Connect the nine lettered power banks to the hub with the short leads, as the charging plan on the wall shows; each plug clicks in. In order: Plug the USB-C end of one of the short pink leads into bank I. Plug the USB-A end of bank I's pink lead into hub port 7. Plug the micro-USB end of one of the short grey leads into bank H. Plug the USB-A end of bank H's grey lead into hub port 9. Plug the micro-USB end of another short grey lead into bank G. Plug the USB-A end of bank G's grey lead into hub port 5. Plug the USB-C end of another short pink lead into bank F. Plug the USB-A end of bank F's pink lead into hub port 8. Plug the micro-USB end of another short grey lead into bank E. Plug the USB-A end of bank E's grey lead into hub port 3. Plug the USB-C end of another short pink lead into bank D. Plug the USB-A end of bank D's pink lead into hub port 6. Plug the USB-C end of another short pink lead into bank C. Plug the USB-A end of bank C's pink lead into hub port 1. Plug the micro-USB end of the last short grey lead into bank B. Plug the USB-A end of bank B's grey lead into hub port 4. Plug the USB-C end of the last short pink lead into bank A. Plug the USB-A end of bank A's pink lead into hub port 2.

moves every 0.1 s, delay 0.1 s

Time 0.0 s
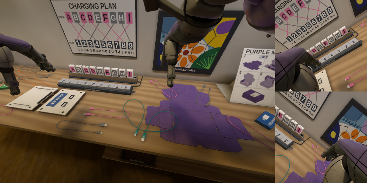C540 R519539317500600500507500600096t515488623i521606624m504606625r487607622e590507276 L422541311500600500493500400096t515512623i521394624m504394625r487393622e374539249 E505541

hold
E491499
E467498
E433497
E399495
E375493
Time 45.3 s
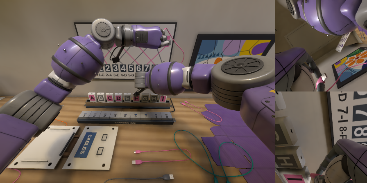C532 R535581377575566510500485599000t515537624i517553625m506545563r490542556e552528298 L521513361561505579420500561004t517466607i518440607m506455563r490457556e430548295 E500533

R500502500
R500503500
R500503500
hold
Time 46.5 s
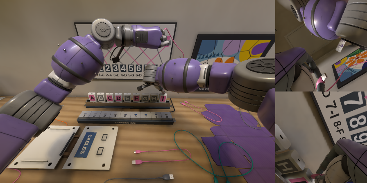C532 R536582377552585510504486599000t514538624i517554625m506545563r490543556e564528297 L521513361561505579420500561004t517466607i518440607m506455563r490457556e430548295 E500533

hold
hold
R500502500500500501500t503512496i503486495r500500501
R500503499501501501500t504522491i504477489m500500501r500499501
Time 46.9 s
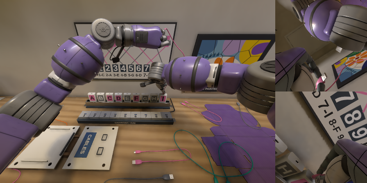C532 R536582377543590510506486599000t513538624i516554625m506545563r490543555e568528296 L521513361561505579420500561004t517466607i518440607m506455563r490457556e430548295 E500533

R500506499504504500500t505528487i506471484
R499509498506507500500i505470484e495503502
R499510498506509500500m500500499e490503504
R500512498505510499500r500501499
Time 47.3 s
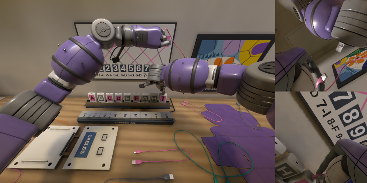C532 R536582377543589513511480597000t512540623i517553625m506545564r490543556e567528296 L521513361561505579420500561004t517466607i518440607m506455563r490457556e430548296 E500533

R500513498505510499500t507526488
R500514498504510499500
R501514498503510499500
R501515498503510499500
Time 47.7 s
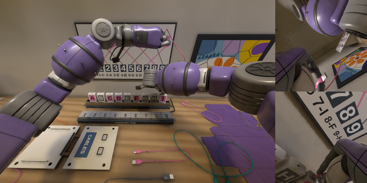C532 R535583377546588515524472593000t509542622i516554626m506545563r490543555e563530297 L521513361561505579420500561004t517466607i518440607m506455563r490457556e430548296 E500533

R502516498503509499500
R502516498502508499500
R502515498500506499500i507467482
R503514499499502500500
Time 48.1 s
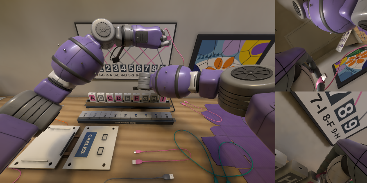C532 R535584377549586515533466588000t507545620i516555626m506545563r490544555e558532299 L521513361561505579420500561004t517466607i518440607m506455563r490457556e430548296 E500533

R504509499495492501500
R504504499492484502500
R503503500493486502500
R503504500
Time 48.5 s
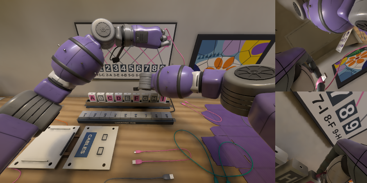C532 R535584376547587516527469591000t506545620i516555626m506545563r490544555e561531298 L521513361561505579420500561004t517466607i518440607m506455563r490457556e430548296 E500533

hold
hold
hold
R501502500497497500500t511520492i506470485
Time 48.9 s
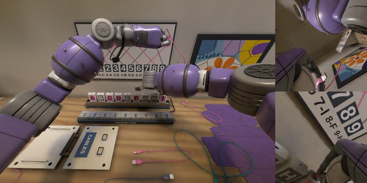C532 R535584376546587516522471593000t507544621i516555626m506545563r490544555e563531297 L521513361561505579420500561004t517466607i518440607m506455563r490457556e430548295 E500533

R500499499496494501500t510516494i505474488
R500499499t509510497i503481492m500500502r500499502
Rt508499501i501495497m500499507r500497506
Rt507491503i499504499r500499507
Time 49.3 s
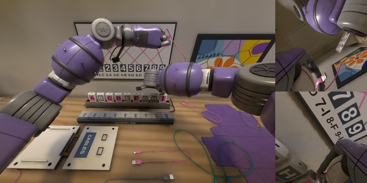C532 R534584376544588516518474595000t508543622i516556626m506545563r490543556e565530296 L521513361561505579420500561004t517466607i518440607m506455563r490457556e430548295 E500533

Rt507489503i499505499m500498508r500498509
Rt504490502i498505499m500500505r500499508
R500499500t501495501m500499503r500499507
Rt500499500i500501500m500501502
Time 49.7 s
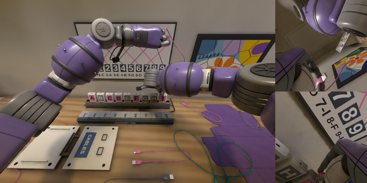C532 R534584376544588516517475595003t516533624i516560625m506543572r490540566e565530296 L521513361561505579420500561004t517466607i518440607m506455563r490457556e430548295 E500533

Rt499498500i499503501
R499498500499500499500t499496499i499505500
R498496500498499497500i500504500r500500499e494493501
R495493500496498492500t500497500
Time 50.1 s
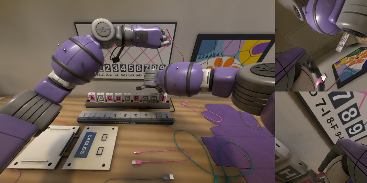C532 R534583376545588515517475595009t515530625i515564626m506544574r490540569e565530296 L521513361561505579420500561004t517466607i518440607m506455563r490457556e430548295 E500533

R493492501493497487500i500501500r500500497
R491493502491495482500
R492494503490495480500
R494496502491496483500
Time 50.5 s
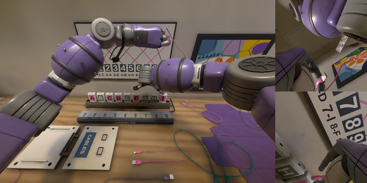C532 R533580376558581510509481598013t515527624i515566625m506544574r490540567e557527298 L521513361561505579420500561004t517466607i518440607m506455563r490457556e430548295 E500533

R496497501494497488500
R498499500497498494500
hold
hold
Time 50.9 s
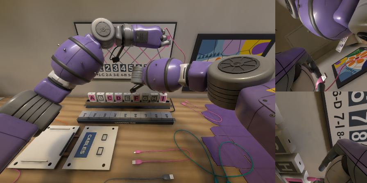C532 R531578376571570506502489599013t515527625i515566625m506544574r490540566e549527299 L521513361561505579420500561004t517466607i518440607m506455563r490457556e430548295 E500533

R500500500500500500500
R501500500t500503500i500498500
R503501501500500504500t500505499i500497499r500500499
R506503501500500510500t501509498i501493498m500500497r500500497
R511505501500500518500t500501500i499500500m499500500r499500500
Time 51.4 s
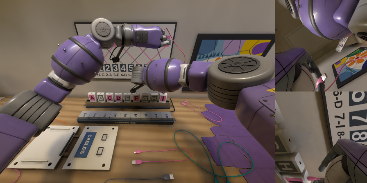C532 R531578376571570506502489599010t515529624i515564625m506544574r490540566e550527299 L521513361561505579420500561004t517466607i518440607m506455563r490457556e430548295 E500533

R514507500501500523500t500503499i500498500m500500499r500500499e539499494
R513506500501500521500t500504499i500496499m500500497r500501497e535497493
R509504500500500515500t500500501i500498501m500500501r500500501e525501494
R504502501500500508500t500501501i500499501r500500502e514503496
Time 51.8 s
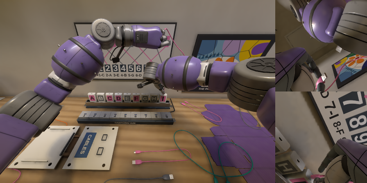C532 R535582377549587507505489599003t515534623i516561624m506544572r490540564e563527297 L521513361561505579420500561004t517466607i518440607m506455563r490457556e430548295 E500533

R501500501500500504500t500500501i500500501e507500497
Rt500504500i501496500
Rt500504500
R500500500i500496500
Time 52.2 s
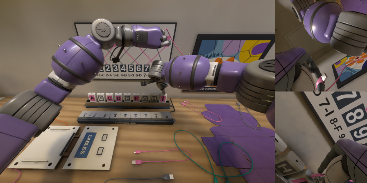C532 R536582377542590507505490599001t515535624i516559625m506544574r490540566e567528296 L521513361561505579420500561004t517466607i518440607m506455563r490457556e430548295 E500533

Rt500499500i500496500
Ri500496500
hold
Rt500506499i501496499
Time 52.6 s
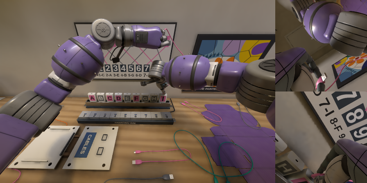C532 R536582377542590507505490599000t515536625i516556626m506544574r490540566e567527296 L521513361561505579420500561004t517466607i518440607m506455563r490457556e430548295 E500533

Rt500511497i501492497m500500497r500500497
Rt501511497
Rm500500497r500500497
Ri502492497m500500497r500500497
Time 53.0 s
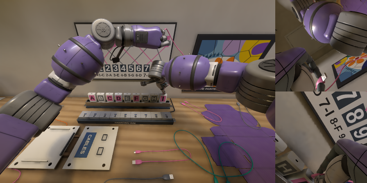C532 R536582377542590507505490599000t515537624i516554626m506544572r490541564e567527296 L521513361561505579420500561004t517466607i518440607m506455563r490457556e430548295 E500533

Rm500500497
Rm500500497r500500497
Ri501492497m500500497r500501497
hold
Rt501515495i501487495m500500497r500501498
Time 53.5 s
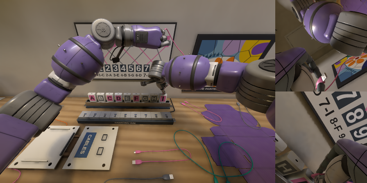C532 R536582377542590507506490599000t515538624i517554625m506544568r490541559e567527296 L521513361561505579420500561004t517466607i518440607m506455563r490457556e430548295 E500533

R500502500501500500500t503525490i504477489m500501498r500501499
R500504500502502500500t504531485i506471484m500501498r500501498
R500507499505506499500m500501498
R500509499507509499500
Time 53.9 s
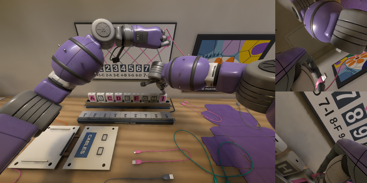C532 R536583377543590508507488599000t514539624i516553625m506545565r490542557e567528296 L521513361561505579420500561004t517466607i518440607m506455563r490457556e430548295 E500533

R500511499507510499500
R500513499505510499500m500500499
R500515499505511499500
R501516499505511499500
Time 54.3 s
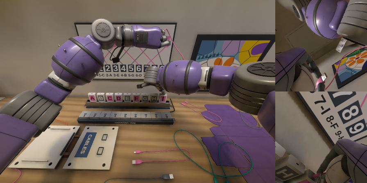C532 R536584377545589511521478595000t511541623i516554625m506545563r490543556e564530297 L521513361561505579420500561004t517466607i518440607m506455563r490457556e430548296 E500533

R501516499504511499500
R502517499503510498500
R502517498502510498500t510526488r500501499
R502517498502508499500
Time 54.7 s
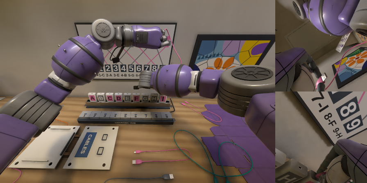C532 R535585377548587511534470589000t507544621i516554625m506545563r490543556e558532299 L521513361561505579420500561004t517466607i518440607m506455563r490457556e430548296 E500533

R502516498501506499500
R503513499498499500500
R504507500493488501500e518494497
R504503499491482503500e528489495
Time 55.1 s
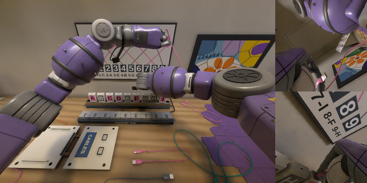C532 R535585377550586511538466586000t505546620i516555626m506545563r490544555e555534299 L521513361561505579420500561004t517466607i518440607m506455563r490457556e430548296 E500533

R504503499494487502500
hold
hold
hold
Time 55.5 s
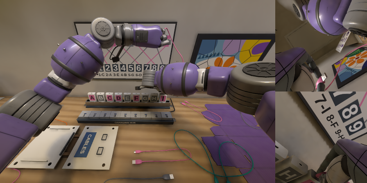C532 R535584376546588514523473593000t507544621i516555626m506545563r490544555e562530297 L521512361561505579420500561004t517466607i518440607m506455563r490457556e430548295 E500533

hold
R501502500497497500500t510518493i504476489
R500499500495494501500t510514495i504480491
R500499500496495501500t509509498i502485494m500500502r500499503
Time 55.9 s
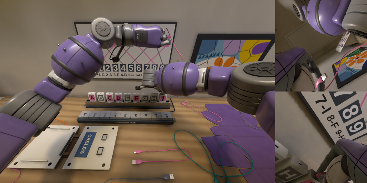C532 R535584376546588513521475595000t507543622i517555626m506545563r490544555e563530297 L521512361561505579420500561004t517466607i518440607m506455563r490457556e430548295 E500533

Rt508498501i501496498m500500504r500499505
Rt507491502i499504500m500497508r500497509
Rt507490502i499505500m500499508r500499506
Rt504491501i499505500r500499507
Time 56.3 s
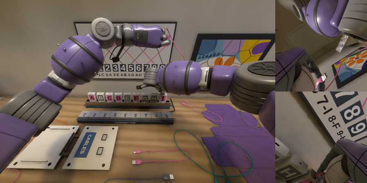C532 R535584376545589512518478596000t513537624i516558626m506543569r490541562e564529297 L521512361561505579420500561004t517466607i518440607m506455563r490457556e430548295 E500533

Rt501496500m500500502r500499506
Rt500499500i500501500m500500502r500499506
R500500500t500499500i500502500
R499498500500499499500t500496500i500505500
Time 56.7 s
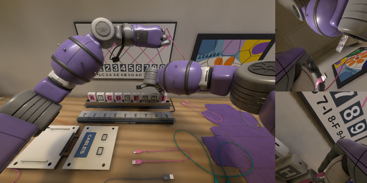C532 R535584376545589512518478596006t515532624i515561626m506544573r490540568e564529297 L521512361561505579420500561004t517466607i518440607m506455563r490457556e430548295 E500533

R498496500499499497500r500499500
R495494500496498492500r500500499
R493492501494496487500r500500498
R492492502492494483500r500501497
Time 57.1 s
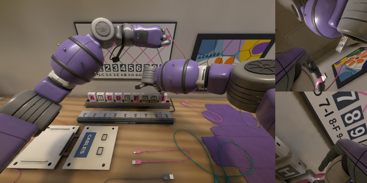C532 R534582376551585510515480597012t515528624i516566626m506544574r490540569e562528297 L521512361561505579420500561004t517466607i518440607m506455563r490457556e430548295 E500533

R493493502492494481500
R494495501493495483500
R496496501495496488500
R498498501497498493500
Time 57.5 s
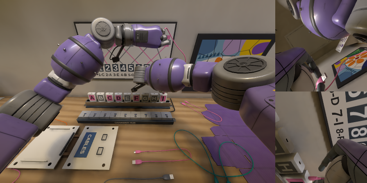C532 R532579376570572507503488599012t515528624i516566626m506544574r490540566e552527298 L521512361561505579420500561004t517466607i518440607m506455563r490457556e430548295 E500533

hold
hold
hold
R503502500500500505500t500502500i500498500e509496498
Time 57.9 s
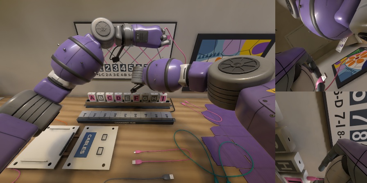C532 R532578377572569506502489599012t515528624i516566626m506544574r490540566e550528299 L521512361561505579420500561004t517466607i518440607m506455563r490457556e430548295 E500533

R506503500500500511500t500503499i500496499r500500499e517495498
R511505500501500519500t500508498i500492498m500500497r500500497e531495496
R513506500501500523500t499500500i500499500m500500501r500499500e540500493
R512505500500500521500t500503500i500497499m500500499r500500499e536504493
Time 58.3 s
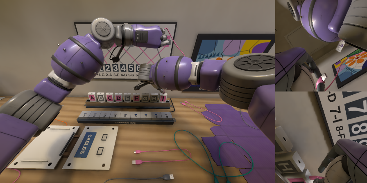C532 R534580377558581507504489599005t515532623i516560624m506544573r490541565e556526298 L521513361561505579420500561004t517466607i518440607m506455563r490457556e430548295 E500533

R508504500500500515500t500497501i500502501m500500502r500500502e525503494
R504503500500500508500t500502501i500497501
Rt500502501i500498501r500500501
R500500500500500501500t500504500i500495500
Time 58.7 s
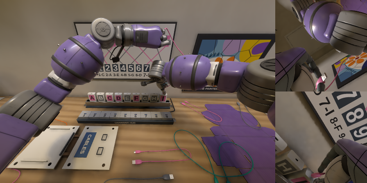C532 R536582377542590507505490599005t515532624i516561626m506544574r490540566e567527296 L521513361561505579420500561004t517466607i518440607m506455563r490457556e430548295 E500533

Rt500505500i501494500
Rt500505500i501495500
Rt500504500i501494500
Rt500505500i500499499
